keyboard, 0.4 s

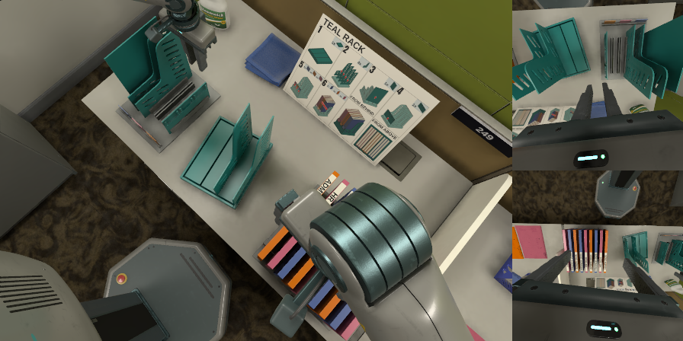R 85 530 19, 0 100 0, -63 0 77, 128. L -157 823 531, 0 100 0, -79 -1 61, 24. Camera 1139, 0 96 27, 100 0 0

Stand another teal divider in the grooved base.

L> a64 r6 w69 e4
